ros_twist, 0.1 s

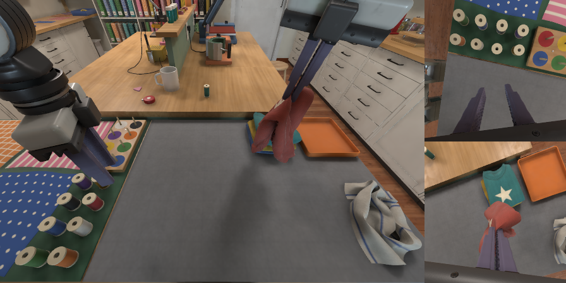R 454 -167 1090, 21 1 -98, -46 -88 -11, 4. L 344 227 971, 0 0 -100, 94 35 0, 41. Base. Head 0 46. Camera 151 0 1257, 70 0 -72, 0 -100 0

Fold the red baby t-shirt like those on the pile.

right_twist: {linear: {x: 0.050, y: -0.025, z: 0.015}, angular: {x: 0.04, y: -0.09, z: -0.43}}
right_gripper: {position: 0.000}
left_twist: {linear: {x: 0.000, y: 0.000, z: 0.000}, angular: {x: 0.00, y: 0.00, z: 0.00}}
left_gripper: {position: 0.041}
cmd_vel: {linear: {x: 0.000, y: 0.000}, angular: {z: 0.00}}
head: {pan: 0.00, tilt: 0.00}
